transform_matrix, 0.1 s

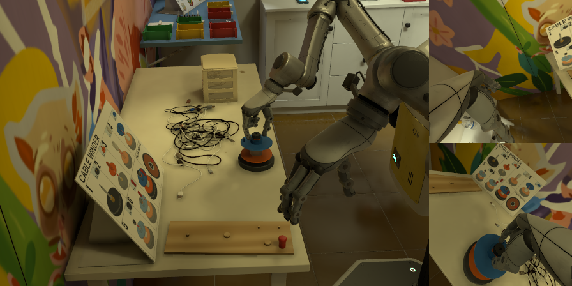R 514 -231 109, -1 0 -100, 96 29 -1, 22, tips 14 24 134, 17 78 136, 6 47 79, -11 43 70. L 476 452 367, 1 0 -100, -91 -42 0, 104, tips 9 10 133, 25 -112 135, 6 -113 135, -11 -113 131. Base. Camera 636 1067 838, 1 -86 -50, -100 1 -3
right matrix: -0.290 0.957 -0.014 0.514 0.957 0.290 0.001 -0.231 0.005 -0.013 -1.000 0.109; gripper: 0.022; thumb: 0.014 0.024 0.134; index: 0.017 0.078 0.136; middle: 0.006 0.047 0.079; ring: -0.011 0.043 0.070
left matrix: 0.422 -0.906 0.006 0.476 -0.906 -0.422 -0.003 0.452 0.005 -0.004 -1.000 0.367; gripper: 0.104; thumb: 0.009 0.010 0.133; index: 0.025 -0.112 0.135; middle: 0.006 -0.113 0.135; ring: -0.011 -0.113 0.131
base: 0.000 0.000 0.000

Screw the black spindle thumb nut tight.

right matrix: -0.324 0.946 -0.008 0.514 0.946 0.324 0.005 -0.231 0.007 -0.006 -1.000 0.109; index: 0.017 0.077 0.136; middle: 0.006 0.047 0.080; ring: -0.011 0.043 0.071
left matrix: 0.423 -0.906 0.006 0.476 -0.906 -0.423 -0.001 0.452 0.004 -0.005 -1.000 0.367
